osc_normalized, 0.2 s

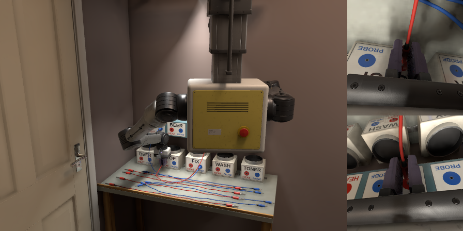R 487 13 262, 12 -4 -99, 30 95 -1, 13. L 556 310 54, 11 -4 -99, 30 96 0, 13. Base. Camera -1231 137 838, 96 6 -26, 6 -100 -1

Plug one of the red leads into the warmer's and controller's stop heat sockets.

[0.028, -0.008, 0.002, 0.000, 0.000, 0.000, 1.00, 0.020, -0.007, 0.004, 0.000, -0.004, 0.002, 1.00, 0.000, 0.000, 0.000]
